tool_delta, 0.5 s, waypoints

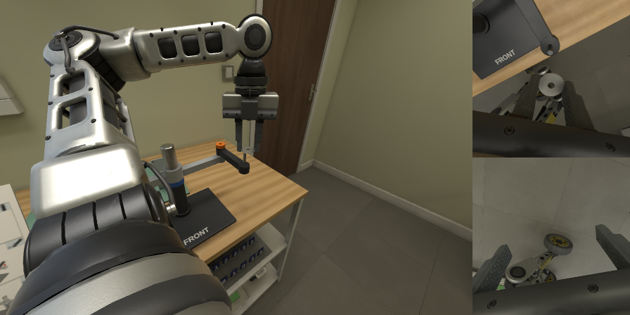R 336 507 -465, 0 100 0, -42 0 -91, 110. L 29 167 346, 0 100 0, 99 0 -10, 31. Base. Head 55 30. Camera 1224, 0 50 87, 100 0 0

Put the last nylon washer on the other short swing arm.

R500500500 L527492507500500500470 B500500500
